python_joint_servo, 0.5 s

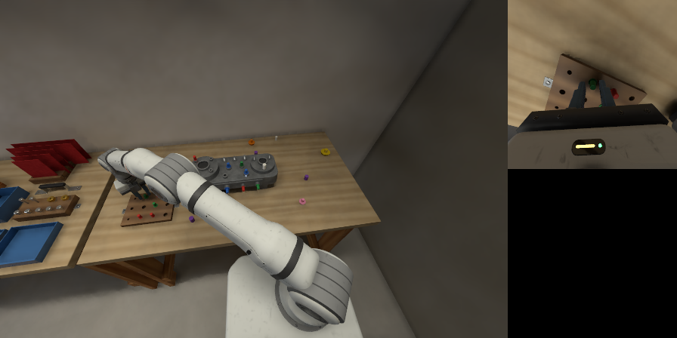R joints -57 67 48 0 65 22, 462 613 41, 0 -1 -100, 58 -82 1, 25. Torso joints 557. Base. Head -3 49. Camera 1 146 725, 65 -3 -76, -5 -100 0
arm.servo_j([-0.992, 1.174, 0.835, -0.005, 1.143, 0.376])
arm.gripper.move(0.025)
torso.move(0.557)
base.move(0.000, 0.000, 0.000)
head.move(-0.051, 0.862)

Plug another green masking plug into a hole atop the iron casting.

arm.servo_j([-0.991, 1.183, 0.839, -0.003, 1.126, 0.375])
arm.gripper.move(0.000)
